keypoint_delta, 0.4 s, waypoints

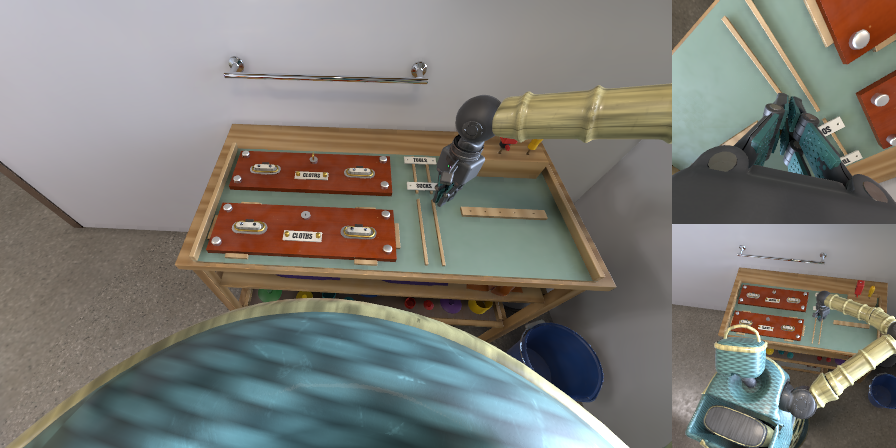R 281 584 492, 1 100 0, -57 0 82, 3. Base. Camera 699, 0 82 57, 100 0 0

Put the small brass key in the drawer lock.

R334500490503500511498500492 B500500500
